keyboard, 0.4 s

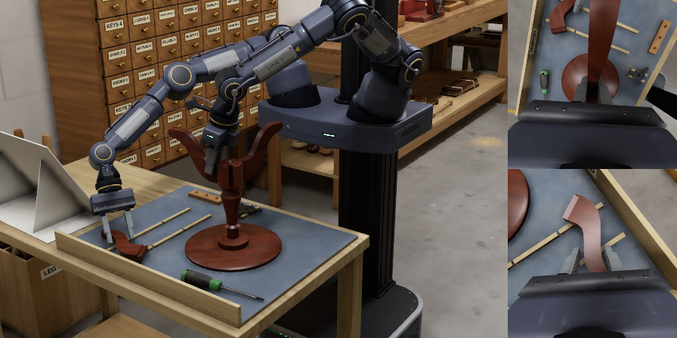R -373 814 1590, 23 82 -53, -92 1 -39, 46. L -123 620 1579, -26 96 11, 39 0 92, 17. Base. Camera 848, -1 37 93, 100 3 0

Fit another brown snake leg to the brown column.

R> x37 L> z18
